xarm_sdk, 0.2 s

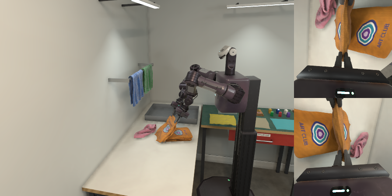R 480 -149 970, 47 24 -85, 86 12 50, 7. L 455 -10 969, 49 7 -87, -86 -13 -50, 6. Base. Camera 534 1631 1713, 9 -95 -31, -100 -8 -4
right.set_servo_cartesian([480.4, -148.9, 969.6, 149.4, -8.6, 103.2])
right.set_gripper_position(57)
left.set_servo_cartesian([454.8, -9.7, 968.7, -150.1, -0.3, -81.7])
left.set_gripper_position(48)
base.move(0.0, 0.0, 0.0)

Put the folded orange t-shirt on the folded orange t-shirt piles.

right.set_servo_cartesian([471.9, -150.5, 961.4, 149.4, -8.6, 103.3])
right.set_gripper_position(55)
left.set_servo_cartesian([446.5, -10.8, 961.1, -150.1, -0.3, -81.7])
left.set_gripper_position(37)
base.move(0.1, 0.1, 0.0)
